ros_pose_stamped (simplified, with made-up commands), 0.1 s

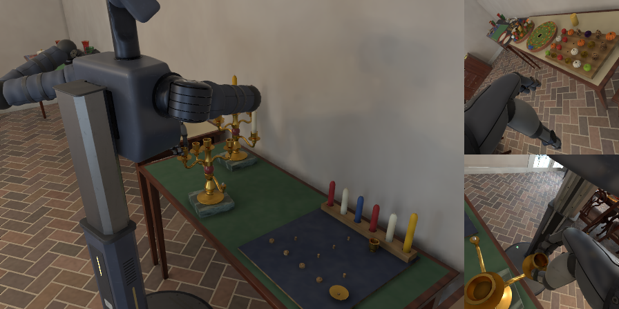R 259 46 271, 6 -28 -96, -97 -25 1, 23, tips 15 27 124, 24 65 125, 6 65 125, -10 43 56, -22 42 51. L 200 579 423, 0 0 -100, -62 -78 0, 96, tips 15 12 123, 21 -106 124, 4 -106 125, -13 -107 122, -28 -104 102. Camera -570 -929 889, 67 59 -45, 65 -76 -3
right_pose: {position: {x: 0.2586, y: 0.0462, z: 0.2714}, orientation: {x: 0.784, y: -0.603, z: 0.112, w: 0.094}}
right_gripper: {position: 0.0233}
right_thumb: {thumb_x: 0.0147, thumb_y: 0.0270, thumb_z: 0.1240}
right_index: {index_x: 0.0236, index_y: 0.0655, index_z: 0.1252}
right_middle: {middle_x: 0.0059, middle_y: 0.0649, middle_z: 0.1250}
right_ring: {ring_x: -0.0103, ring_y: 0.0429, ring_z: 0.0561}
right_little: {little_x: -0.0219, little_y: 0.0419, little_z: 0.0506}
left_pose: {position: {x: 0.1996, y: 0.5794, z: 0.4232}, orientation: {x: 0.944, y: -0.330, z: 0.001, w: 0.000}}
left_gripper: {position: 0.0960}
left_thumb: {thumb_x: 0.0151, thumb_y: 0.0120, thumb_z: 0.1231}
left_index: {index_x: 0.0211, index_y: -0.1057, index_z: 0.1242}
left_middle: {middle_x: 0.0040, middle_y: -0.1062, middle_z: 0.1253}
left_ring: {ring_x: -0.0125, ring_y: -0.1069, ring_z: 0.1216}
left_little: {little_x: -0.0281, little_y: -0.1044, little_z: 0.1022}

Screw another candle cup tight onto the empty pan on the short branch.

right_pose: {position: {x: 0.2586, y: 0.0459, z: 0.2701}, orientation: {x: 0.771, y: -0.620, z: 0.110, w: 0.096}}
right_gripper: {position: 0.0087}
right_thumb: {thumb_x: 0.0170, thumb_y: 0.0558, thumb_z: 0.1131}
right_index: {index_x: 0.0215, index_y: 0.0505, index_z: 0.1203}
right_middle: {middle_x: 0.0051, middle_y: 0.0510, middle_z: 0.1192}
right_ring: {ring_x: -0.0107, ring_y: 0.0424, ring_z: 0.0560}
right_little: {little_x: -0.0213, little_y: 0.0415, little_z: 0.0509}
left_pose: {position: {x: 0.2000, y: 0.5790, z: 0.4232}, orientation: {x: 0.944, y: -0.330, z: 0.001, w: 0.000}}
